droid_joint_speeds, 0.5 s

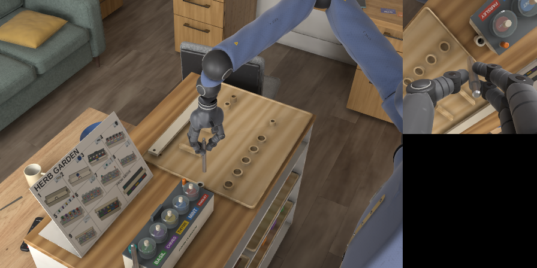R joints 119 30 -116 110 -70 18 122, 727 -112 226, 2 1 -100, 69 72 3, 2, tips 0 -12 176, 15 13 178, -15 11 178. Torso joints 666. Base. Camera 131 930 1407, 37 -63 -68, -86 -51 0

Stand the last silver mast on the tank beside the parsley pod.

[-0.02, -0.12, 0.07, 0.02, 0.01, 0.00, 0.15, 1.00, 0.000, 0.000, 0.000, 0.000, 0.000, 0.000, 0.000, 0.000, 0.000, -0.001, 0.000, 0.000, 0.000]
